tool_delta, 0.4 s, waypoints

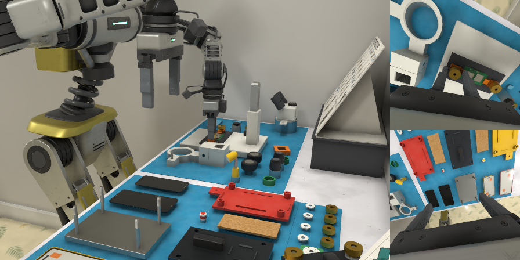R -63 174 796, 0 100 0, -36 0 -93, 110. L 59 412 1293, 0 100 0, 18 0 98, 34. Base. Camera 1211, 0 30 96, 100 -1 0

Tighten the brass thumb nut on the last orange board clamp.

R500500500 L500501500500501393500 B500500500
